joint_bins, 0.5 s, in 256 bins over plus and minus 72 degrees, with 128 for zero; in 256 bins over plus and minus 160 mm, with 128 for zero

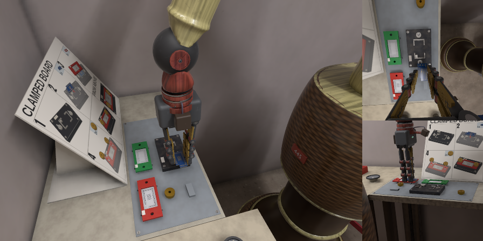R joints 3 42 -3 118 -2 24 -94, 549 -25 66, -2 -1 -100, -100 -6 2, 28. Torso joints 265. Camera 627 354 492, -16 -76 -63, -98 21 0

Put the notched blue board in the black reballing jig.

140 133 128 120 129 134 115 50 128
